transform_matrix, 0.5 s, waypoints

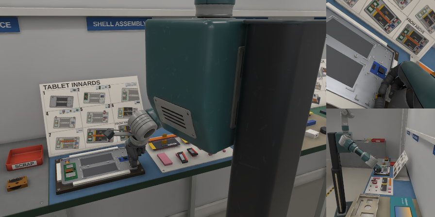R 407 -15 14, -3 4 -100, 94 -34 -4, 1, tips 18 34 107, 19 56 108, 7 44 66, -10 41 59, -22 41 54. Base. Camera -290 382 530, 74 -57 -35, -61 -79 0
matrix: 0.342 0.939 -0.032 0.407 0.939 -0.340 0.039 -0.015 0.026 -0.043 -0.999 0.014; gripper: 0.001; thumb: 0.018 0.034 0.107; index: 0.019 0.056 0.108; middle: 0.007 0.044 0.066; ring: -0.010 0.041 0.059; little: -0.022 0.041 0.054
base: 0.000 0.000 0.000

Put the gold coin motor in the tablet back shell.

matrix: 0.339 0.940 -0.028 0.406 0.940 -0.338 0.041 -0.016 0.029 -0.041 -0.999 0.011; gripper: 0.000; thumb: 0.018 0.038 0.104; index: 0.019 0.052 0.106; middle: 0.007 0.044 0.067; little: -0.021 0.040 0.054
